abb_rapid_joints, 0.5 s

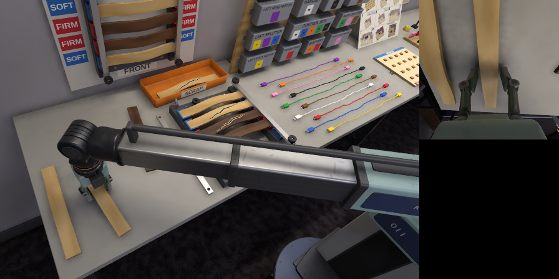R joints 41 83 212 212 0 -83 40, 706 -581 786, 0 0 -100, -99 -15 0, 46. Torso joints 638. Base. Camera 726 -148 1517, -43 -47 -77, -84 53 14
MoveAbsJ [41.5,82.6,212.1,212.1,-0.1,-82.7,40.0], vmax, fine, tool0;
g_MoveTo 46.3;
Set_torso [638.2];
Set_base [0.0,0.0,0.0];

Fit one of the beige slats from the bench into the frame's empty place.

MoveAbsJ [41.5,82.5,212.2,212.2,-0.1,-82.5,40.5], vmax, fine, tool0;
Set_base [-0.1,0.0,0.0];
